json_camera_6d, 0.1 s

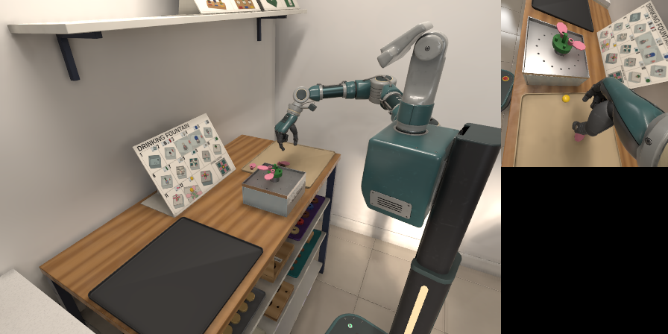R 166 -93 1269, 19 85 50, -88 38 -30, 32, tips 15 11 125, 15 74 126, 6 43 75, -10 41 66, -21 39 59. Base. Camera 1565, -3 -88 -48
{"arm": {"position": [0.166, -0.093, 1.269], "rotation": [0.440, 0.377, -0.815, -0.877, 0.377, -0.299], "gripper": 0.032, "thumb": [0.015, 0.011, 0.125], "index": [0.015, 0.074, 0.126], "middle": [0.006, 0.043, 0.075], "ring": [-0.010, 0.041, 0.066], "little": [-0.021, 0.039, 0.059]}, "base": [0.000, 0.000, 0.000]}

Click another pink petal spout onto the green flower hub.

{"arm": {"position": [0.163, -0.092, 1.278], "rotation": [0.301, 0.423, -0.855, -0.920, 0.366, -0.143], "gripper": 0.021, "thumb": [0.015, 0.021, 0.125], "index": [0.015, 0.069, 0.126], "middle": [0.006, 0.043, 0.075], "ring": [-0.010, 0.041, 0.066], "little": [-0.022, 0.040, 0.059]}, "base": [0.000, 0.000, 0.000]}
